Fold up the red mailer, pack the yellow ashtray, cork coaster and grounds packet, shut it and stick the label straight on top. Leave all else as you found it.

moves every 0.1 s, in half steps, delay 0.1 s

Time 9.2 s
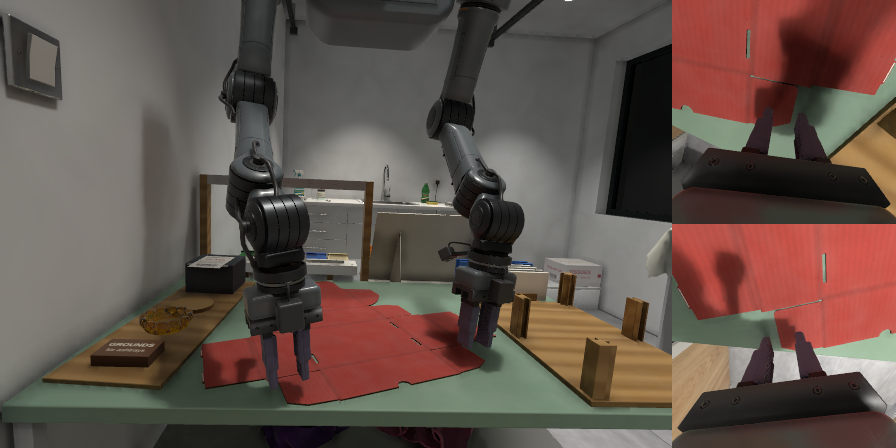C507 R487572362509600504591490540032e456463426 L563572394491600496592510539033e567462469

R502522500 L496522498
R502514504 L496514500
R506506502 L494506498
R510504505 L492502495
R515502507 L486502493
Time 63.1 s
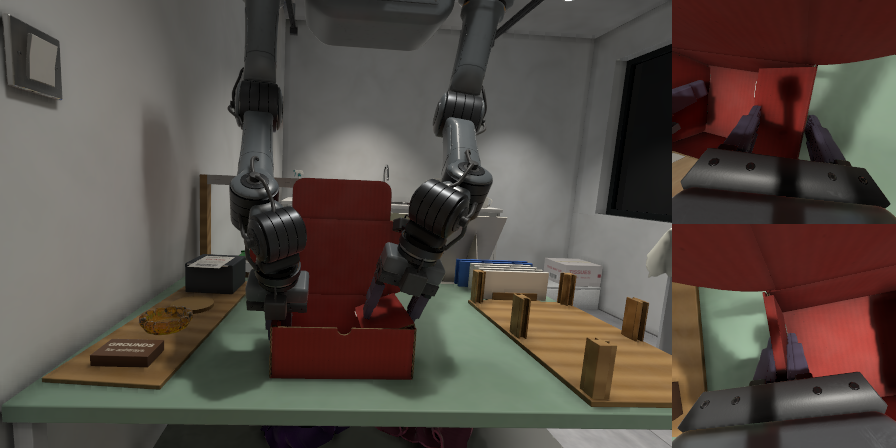C507 R477570397496590544600502506013e457464438 L524561396479592534598520507063e565463446

L516524521520502477500
L517522517516502479460
L519524517511502481490
L515522515507502483481
L507518515505500490490
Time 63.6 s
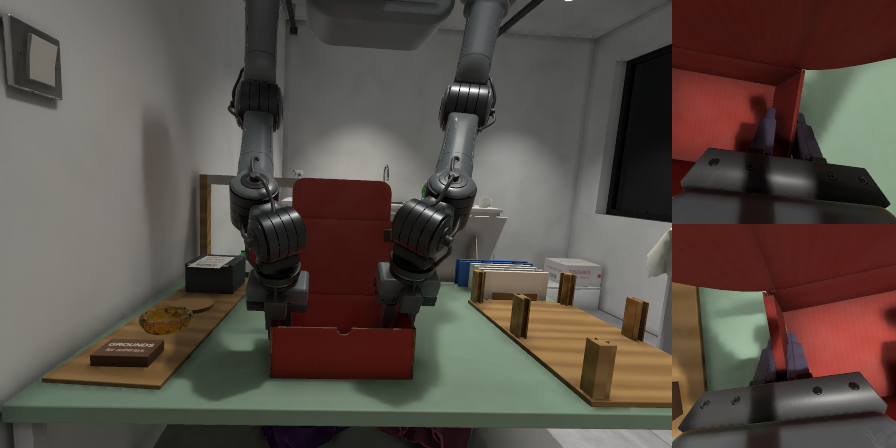C507 R477570397496590544600502506013e457464438 L528566400497589546600500506031e564461435

L505510508502500496480
hold
hold
hold
L500500502
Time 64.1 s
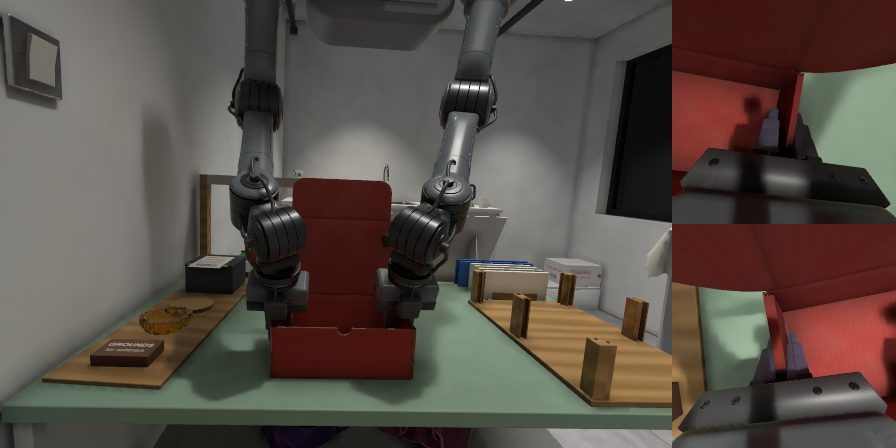C507 R477570397496590544600501506013e457464438 L529568401498588547600499507017e564461434

hold
hold
Le503496488
Le508494477
Le510494471
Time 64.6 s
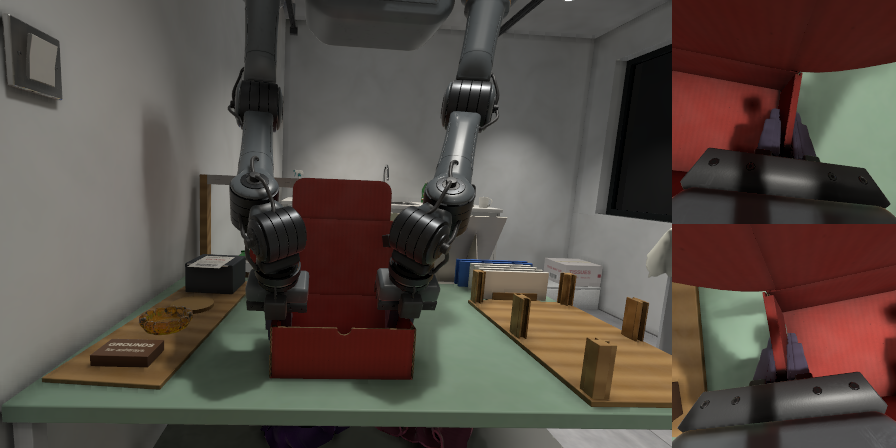C507 R477570397496590544600502506013e457464438 L529568401498588547600499507015e565460432

Le509492467
L496500500e505488460
Le503486458
L496502500e499484458
L498508500e494486467
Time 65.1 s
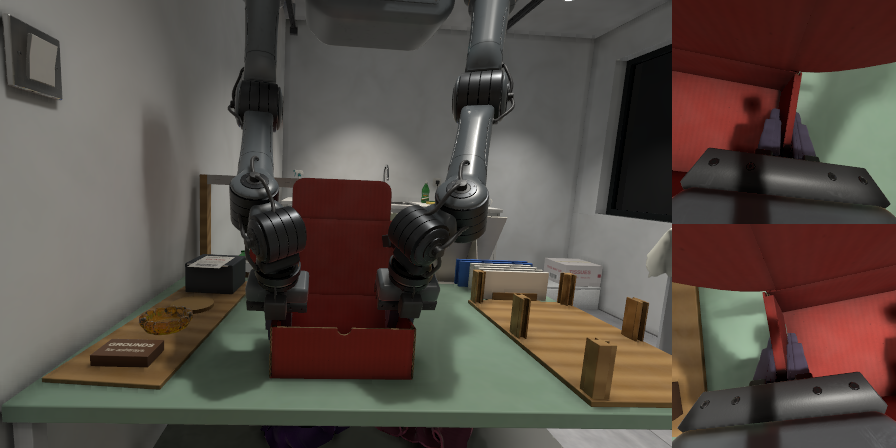C507 R477570397496590544600502506013e457464438 L529568401498588547600499507015e567458423

L500514500e490488475
L500518502e488490479
L500518502e484488479
L500516506e478484472
L499514508
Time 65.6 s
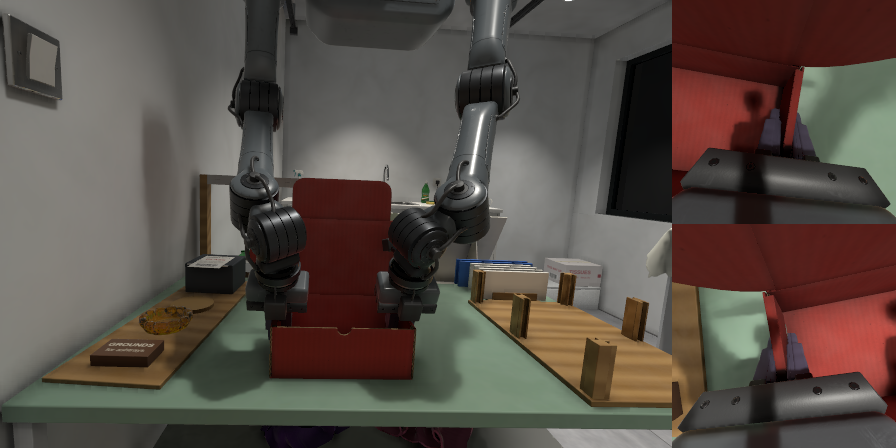C507 R477570397496590544600502506013e457464438 L530570400498590543600499506015e568457422

L499514508
L499514510
L499512510512498499507
R498500506500500500500 L499502508500500500500
hold
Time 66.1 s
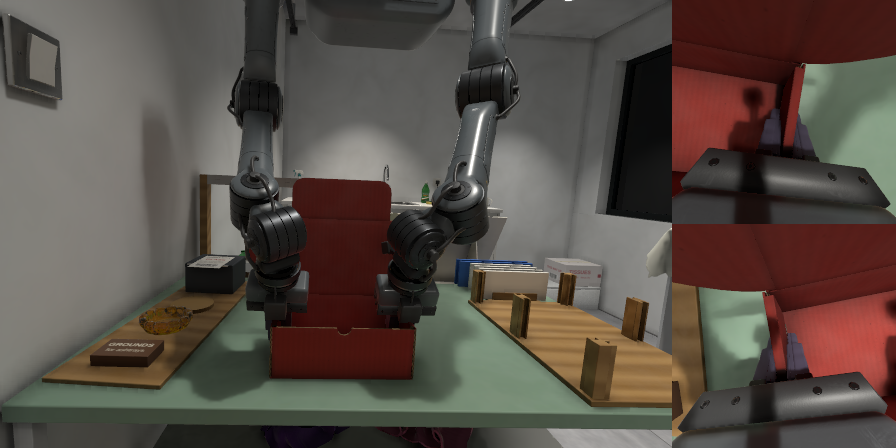C507 R477570397496590543600501506014e457465439 L530571399498592539600499505014e569459425

hold
L500502506
hold
hold
L500506506
L500508506
